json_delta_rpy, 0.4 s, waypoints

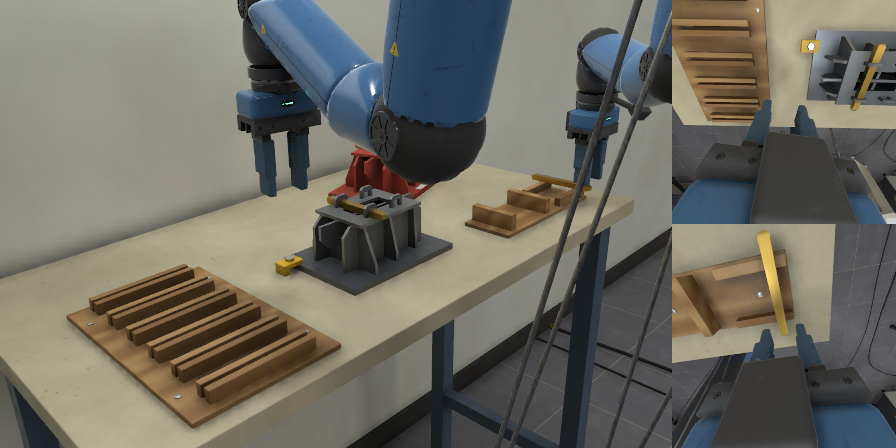R 341 -483 55, 0 1 -100, 1 -100 -1, 34. L 451 133 172, 0 0 -100, -17 -99 0, 36. Base. Camera -211 631 438, 70 -62 -37, -68 -74 -4

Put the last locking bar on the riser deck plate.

{"right": {"position": {"x": 1.4, "y": 0.8, "z": -16.0}, "rotation": {"roll": -0.8, "pitch": 0.1, "yaw": -0.6}}, "left": {"position": {"x": -0.1, "y": 0.9, "z": -0.1}}, "base": {"forward": 0.1, "left": 0.1, "turn_left": 0.0}}
